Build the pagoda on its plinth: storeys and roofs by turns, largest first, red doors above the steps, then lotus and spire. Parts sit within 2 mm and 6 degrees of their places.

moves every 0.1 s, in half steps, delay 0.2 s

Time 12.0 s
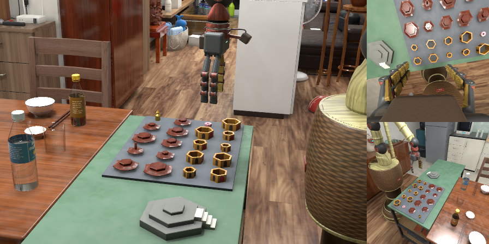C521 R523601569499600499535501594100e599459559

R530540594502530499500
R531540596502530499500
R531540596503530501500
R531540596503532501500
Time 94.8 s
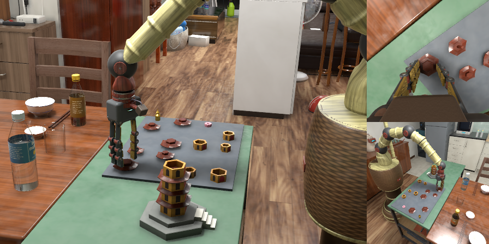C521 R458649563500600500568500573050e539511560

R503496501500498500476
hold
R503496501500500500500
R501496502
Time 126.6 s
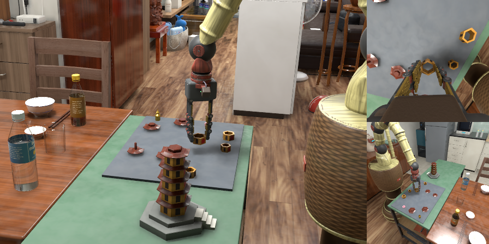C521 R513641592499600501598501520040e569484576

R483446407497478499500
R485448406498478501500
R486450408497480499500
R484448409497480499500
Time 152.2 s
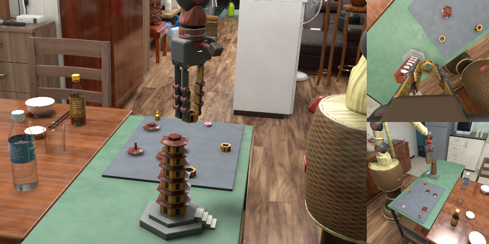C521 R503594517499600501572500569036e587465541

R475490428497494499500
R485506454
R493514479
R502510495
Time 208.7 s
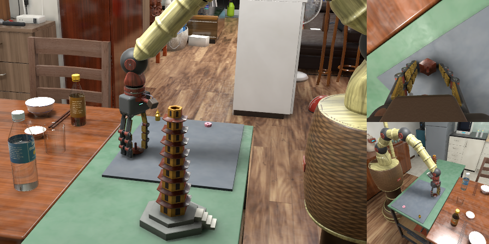C521 R463653589499600501565500576066e541513574

hold
hold
hold
hold
hold
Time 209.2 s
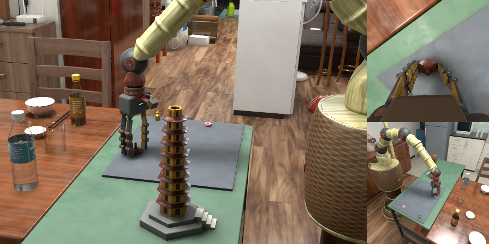C521 R463653589500600501565500576058e541513574

hold
hold
R502496499500500500492
hold
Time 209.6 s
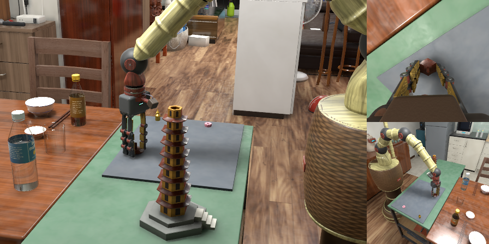C521 R463653589499600501565500576048e541513574

hold
hold
hold
hold
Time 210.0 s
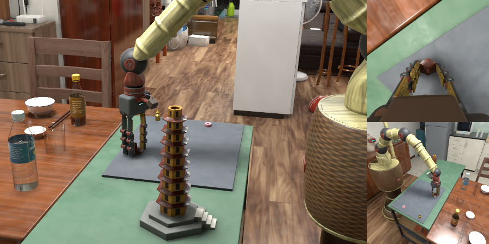C521 R463653588500600501565500576048e541513574

R503486501
R503472497
R509452481
R517440460
R524428439
R529424426
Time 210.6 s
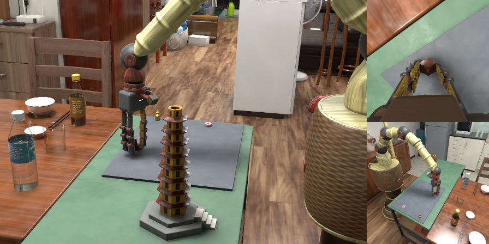C521 R464648587499600501565500576048e543509573

R529424422
R529424422
R531426421
R530426419
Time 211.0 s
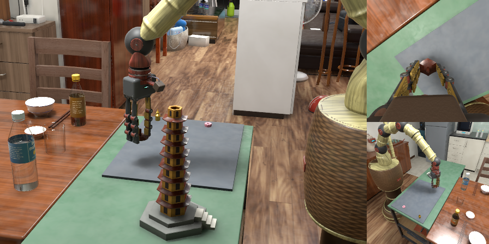C521 R469633572499600501565500576048e551496564

R530428419
R530426419
R530426419
R530426419
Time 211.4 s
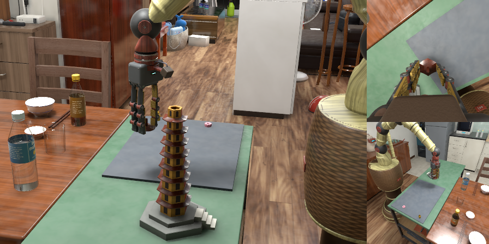C521 R475618555499600501565500576048e560484555

R530428419
R530428419
R530426419
R530426419497502499500
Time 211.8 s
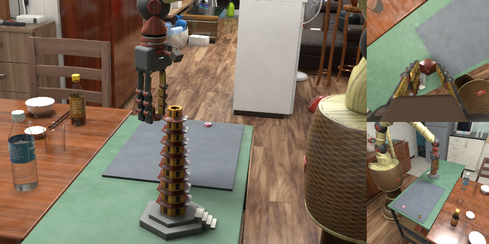C521 R481603537499600501565500576048e570475548

R530428419
R529428417
R531432415
R531438415
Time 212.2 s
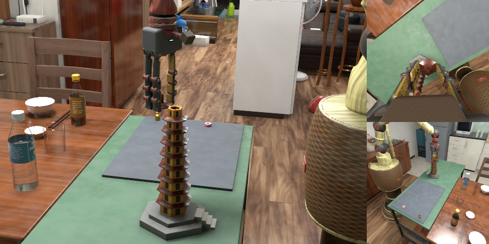C521 R487588520499600500565501576048e579469542

R527452423
R523468438
R517494460
R509508481
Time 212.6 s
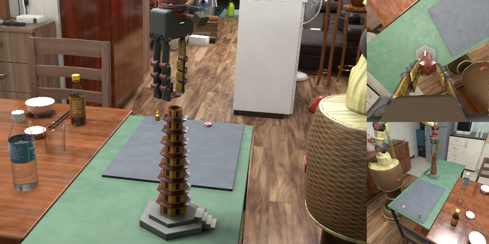C521 R493576502499600500565501576048e585465536

R504508494
hold
hold
hold
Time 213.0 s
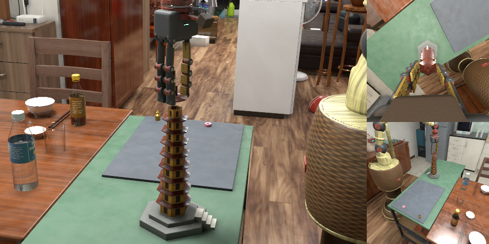C521 R495577496499600500565500576048e585466534

hold
hold
hold
R501508502
R501518502
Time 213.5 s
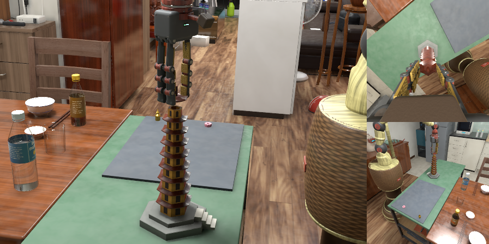C521 R495576496499600500565501576048e585466534

R503520501
R503512501
R503506503501500502500
R505502502
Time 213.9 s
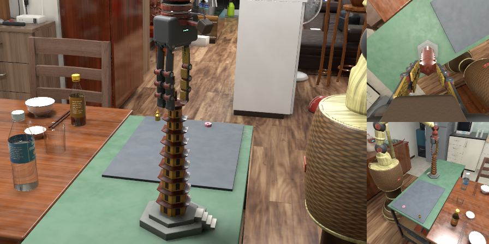C521 R495580496500600500565500576048e584467534

R505500502
R503500503500500500510
hold
R503498501
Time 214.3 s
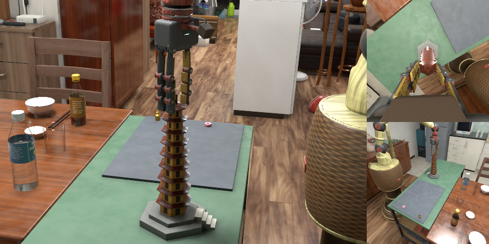C521 R495581496499600500565501576048e584467534

hold
hold
hold
hold
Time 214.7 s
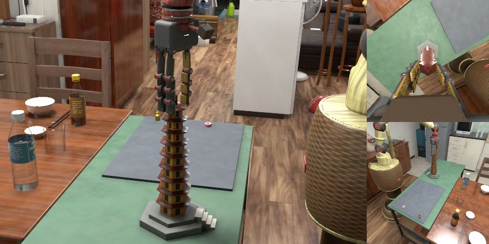C521 R495582496499600500565500576050e584467533

hold
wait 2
R503484501
R503468503
R503446507
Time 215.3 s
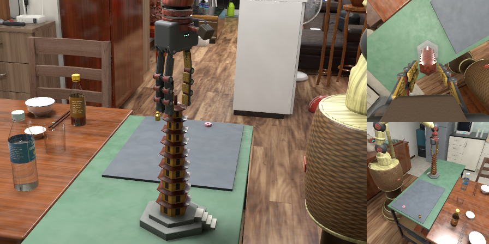C521 R495582496499600500565500576058e584467533

R506432519500500500483
R511436545
R517452573
R520476596
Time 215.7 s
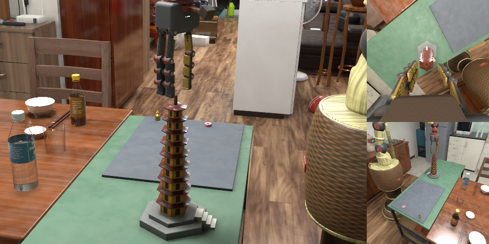C521 R496572497499600500565501576058e587464535

R521494604
R522514606
R522524606
R523534603
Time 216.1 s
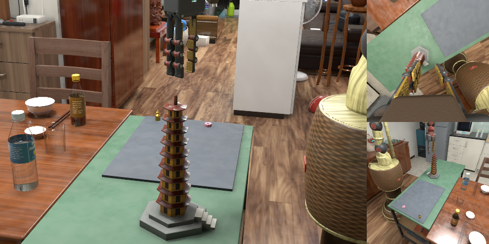C521 R500567518499600500565501576041e594460544

R523538603
R522542602500500500500
R522546600
R522548600
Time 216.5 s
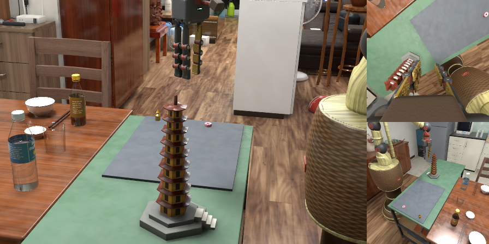C521 R504575540499600500565501576041e598459550

R523550597
R521548598
R523550597
R521552598502502499500
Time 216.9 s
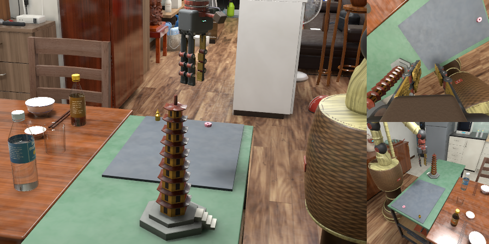C521 R508586561499600499565501576041e597460557

R520552596
R520552596
R520550596
R521550598
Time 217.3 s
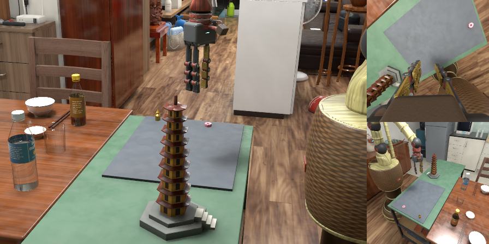C521 R512597581500600499566501575041e593463564

R521550598
R521552598
R520552596
R520552596
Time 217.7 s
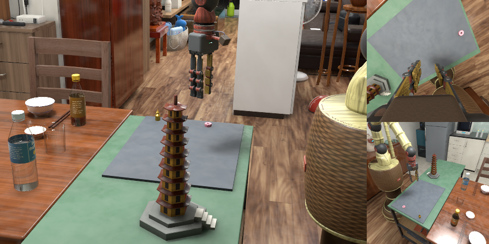C521 R516608602500600499566501575041e588467573

R520550596
R520552596
R519554594
R518556592
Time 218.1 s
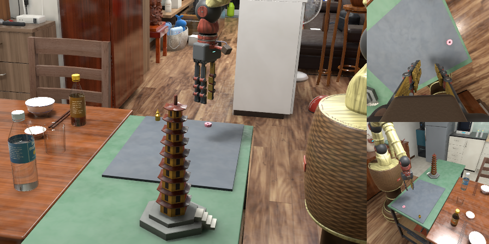C521 R520620623500600499566501575041e583474585

R518556591
R516556582
R514552568
R510540544
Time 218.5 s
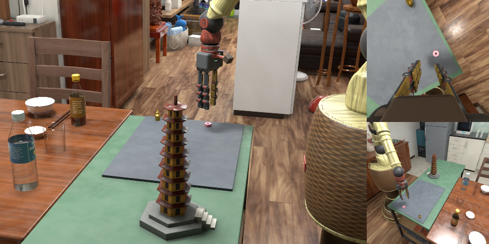C521 R523631640500600499566501575041e579483599

R505526522
R501512506
hold
hold
